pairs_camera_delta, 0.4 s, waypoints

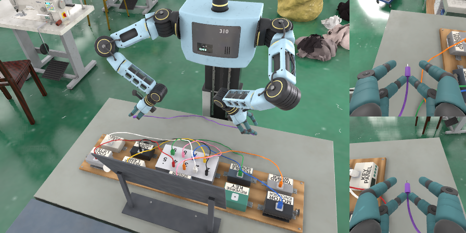R -199 -17 1423, -57 41 71, 37 -65 67, 43, tips 18 -29 131, 19 30 131, -19 8 129, -19 -9 130. L 357 59 1286, 67 64 38, -25 67 -70, 44, tips 19 30 131, 19 -30 131, -19 -9 130, -19 9 130. Base. Camera 1085, -7 -71 -70

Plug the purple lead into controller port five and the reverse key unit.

R: position x=+31 y=+29 z=-94 rotation rx=-8.0 ry=+14.6 rz=-9.6 grip=+1 index index_x=+0 index_y=+0 index_z=+1 middle middle_x=+0 middle_y=-15 middle_z=-8 ring ring_x=+0 ring_y=+15 ring_z=-8 | L: position x=-30 y=+35 z=-97 rotation rx=+3.0 ry=-14.7 rz=+11.4 grip=-1 thumb thumb_x=+0 thumb_y=+0 thumb_z=+0 index index_x=+0 index_y=+0 index_z=+0 middle middle_x=-1 middle_y=+12 middle_z=-6 ring ring_x=+0 ring_y=-12 ring_z=-6 | base forward=+0 left=+0 turn_left=+0.0
